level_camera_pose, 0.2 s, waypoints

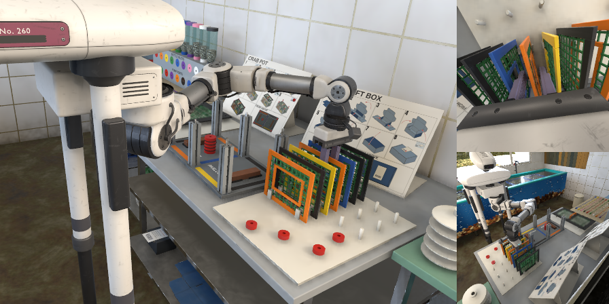R 315 476 1013, 0 100 0, -83 0 -56, 28. Base. Camera 1405, 3 41 91, 100 -6 0
R579619503500600500417500444028 B500500500

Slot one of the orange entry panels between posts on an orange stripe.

R579619503500600500417500444000
